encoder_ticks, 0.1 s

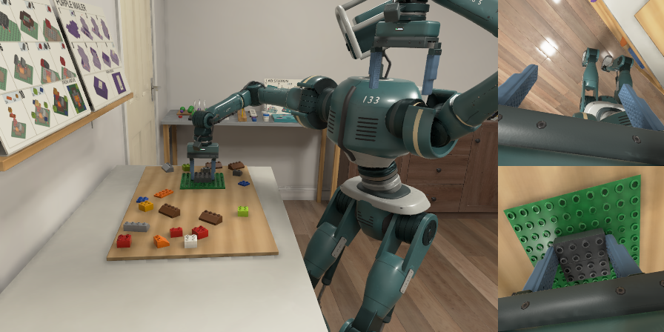R joints 102 92 -115 109 -95 76 -41, 348 -466 839, 2 0 -100, 86 -51 1, 62. L joints 156 52 -112 99 134 -115 49, 325 273 1236, 0 0 -100, 0 -100 0, 110. Torso joints 346. Base. Camera 1059 747 1310, -58 -76 -29, -80 60 3
3207,3091,735,3291,968,2916,1578,62,3825,2644,770,3174,3576,739,2603,110,346,0,0,2048

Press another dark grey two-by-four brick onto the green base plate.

3207,3091,735,3291,968,2917,1578,77,3825,2645,770,3175,3576,739,2603,110,346,0,0,2048
